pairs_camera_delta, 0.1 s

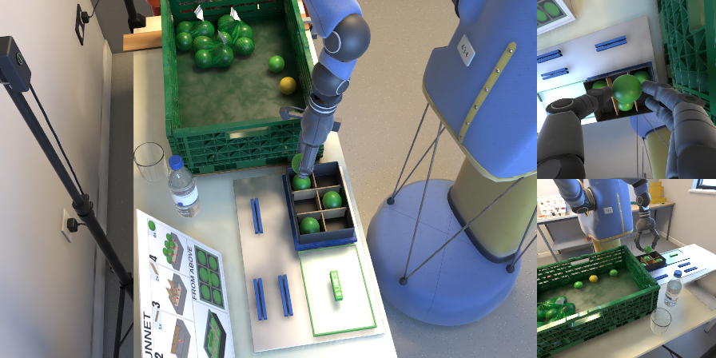R 88 -44 1322, -14 61 78, 17 -76 63, 51, tips 0 -34 177, 15 33 178, -15 45 178. Camera 1250, -3 -56 -83

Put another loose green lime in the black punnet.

position x=+9 y=+43 z=+24 rotation rx=+2.4 ry=-1.0 rz=-4.8 grip=-15 thumb thumb_x=+0 thumb_y=+8 thumb_z=-2 index index_x=+0 index_y=-12 index_z=-3 middle middle_x=+0 middle_y=+0 middle_z=+0
